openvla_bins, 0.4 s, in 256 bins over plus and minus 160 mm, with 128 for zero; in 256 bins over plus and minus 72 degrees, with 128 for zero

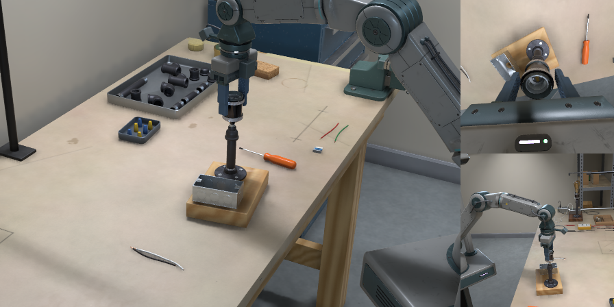R 6 -109 1660, -3 88 47, 60 -36 71, 60. Camera 920, 3 -88 -48

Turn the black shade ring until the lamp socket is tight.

128 128 128 131 55 89 138
